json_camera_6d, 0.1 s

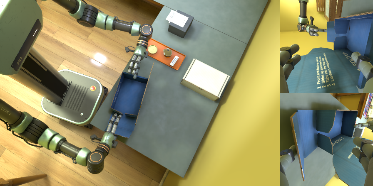R -115 165 1080, 29 -53 80, 9 -82 -57, 106, tips 0 -63 145, 12 60 147, -12 60 147. L -32 -100 1120, -28 96 -9, 12 13 98, 103, tips 0 60 146, 12 -60 147, -12 -60 147. Base. Camera 1198, -1 -28 -96
{"right": {"position": [-0.115, 0.165, 1.080], "rotation": [-0.953, -0.239, 0.188, 0.091, -0.815, -0.572], "gripper": 0.106, "thumb": [0.000, -0.063, 0.145], "index": [0.012, 0.060, 0.147], "middle": [-0.012, 0.060, 0.147]}, "left": {"position": [-0.032, -0.100, 1.120], "rotation": [-0.953, -0.265, 0.148, 0.117, 0.131, 0.984], "gripper": 0.103, "thumb": [0.000, 0.060, 0.146], "index": [0.012, -0.060, 0.147], "middle": [-0.012, -0.060, 0.147]}, "base": [0.000, 0.000, 0.000]}

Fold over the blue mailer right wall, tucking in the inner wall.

{"right": {"position": [-0.105, 0.124, 1.056], "rotation": [-0.953, -0.241, 0.183, 0.072, -0.767, -0.638], "gripper": 0.104, "thumb": [0.000, -0.061, 0.146], "index": [0.012, 0.060, 0.147], "middle": [-0.012, 0.061, 0.147]}, "left": {"position": [-0.032, -0.098, 1.129], "rotation": [-0.953, -0.268, 0.140, 0.110, 0.124, 0.986], "gripper": 0.126, "thumb": [0.000, 0.083, 0.138], "index": [0.012, -0.061, 0.147], "middle": [-0.012, -0.059, 0.147]}, "base": [0.000, 0.000, 0.000]}
